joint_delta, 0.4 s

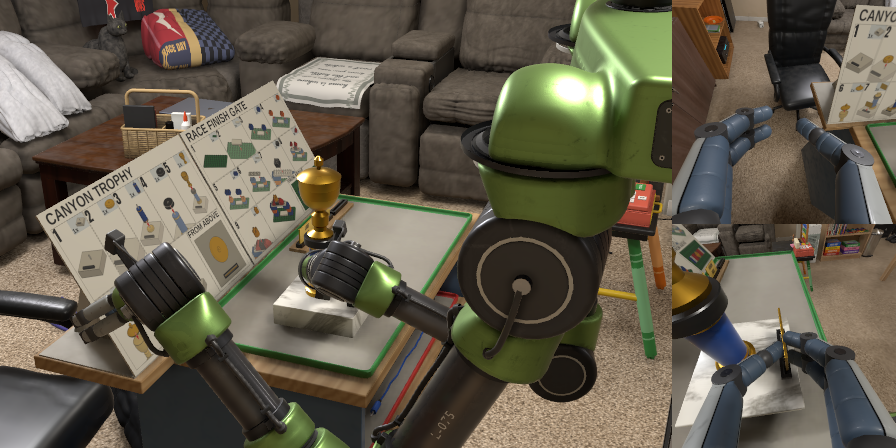R joints -13 -3 121 -55 -79 163, 467 -338 897, -6 -86 -51, -100 5 4, 0, tips 0 -7 145, 12 7 146, -12 8 146. L joints 0 17 123 48 -91 82, 646 119 1030, 80 -15 -58, -18 -98 0, 26, tips 0 22 145, 12 -21 146, -12 -21 146. Torso joints 526. Base. Camera -16 938 1614, 34 -85 -41, -93 -37 -1

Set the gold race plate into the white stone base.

R485490468444523534500t500512494i500488494m500490496 L500500500500500500501t500500500i500499500m500500500 B500500500
